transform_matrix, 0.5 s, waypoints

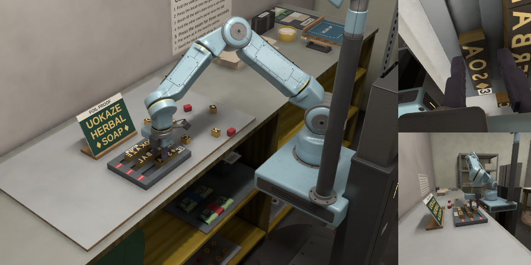R 395 433 71, 1 0 -100, 100 -4 1, 33. Camera -496 1366 1064, 51 -64 -57, -78 -62 0
matrix: 0.041 0.999 0.006 0.395 0.999 -0.041 -0.004 0.433 -0.003 0.006 -1.000 0.071; gripper: 0.033

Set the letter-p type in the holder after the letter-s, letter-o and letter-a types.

matrix: 0.609 0.793 0.003 0.446 0.793 -0.609 -0.006 0.368 -0.003 0.006 -1.000 0.076; gripper: 0.038
